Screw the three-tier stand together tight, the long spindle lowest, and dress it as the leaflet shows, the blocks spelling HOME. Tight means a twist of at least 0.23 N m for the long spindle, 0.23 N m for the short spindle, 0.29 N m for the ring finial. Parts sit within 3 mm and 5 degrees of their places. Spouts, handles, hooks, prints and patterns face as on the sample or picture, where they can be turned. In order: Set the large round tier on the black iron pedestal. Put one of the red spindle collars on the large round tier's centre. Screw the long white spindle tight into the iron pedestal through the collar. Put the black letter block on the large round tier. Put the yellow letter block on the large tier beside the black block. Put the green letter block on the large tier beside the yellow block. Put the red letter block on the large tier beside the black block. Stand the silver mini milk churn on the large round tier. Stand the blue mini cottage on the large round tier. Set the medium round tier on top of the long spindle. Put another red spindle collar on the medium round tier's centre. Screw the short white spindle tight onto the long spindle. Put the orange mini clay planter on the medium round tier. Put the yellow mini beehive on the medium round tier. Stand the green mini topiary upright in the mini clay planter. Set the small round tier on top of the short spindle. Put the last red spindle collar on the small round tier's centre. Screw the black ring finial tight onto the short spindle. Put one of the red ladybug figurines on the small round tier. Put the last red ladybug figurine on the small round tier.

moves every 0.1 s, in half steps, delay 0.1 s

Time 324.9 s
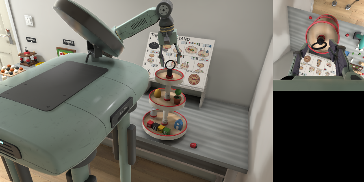C530 R542601500519598500402519507064e458592514

R500500500478386500500e500500500
R500500500478386500500e502500501
R500500500478386500500e501500503
R500500500477386499500e499502502
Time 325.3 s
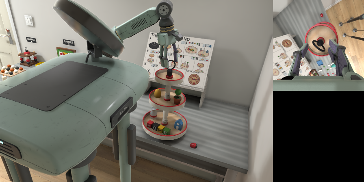C530 R542601500519598500429513431064e458592514

R500500500477386499500e500502500
R500500500478386500500e500500500
R500500500478384500500e500500500
R501500498478386500500e500500500
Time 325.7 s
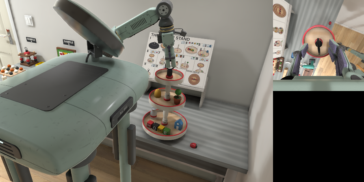C530 R542601500519598500501499400064e458592514

R500500500477384499500e500500500
R500498500477386499500e500500500
R500500500478386500500e500500500
R500500500478388500500e500500500
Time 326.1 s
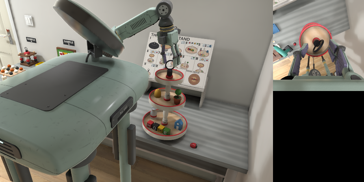C530 R542601500519598499574485434064e458592514

R500500500478388500500e500500500
R500500500477384499500e500502500
R500500500477382499500e502500501
R500500500478386500500e502500501
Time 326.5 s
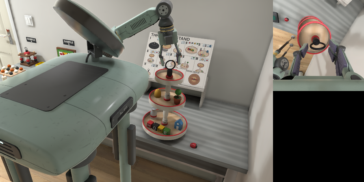C530 R542601500519598500598481510064e457592514

R500500500478386500500e502500501
R500500500478392500460e500500500
R500500500480408501460e500500500
R500500500487434501460e500500500
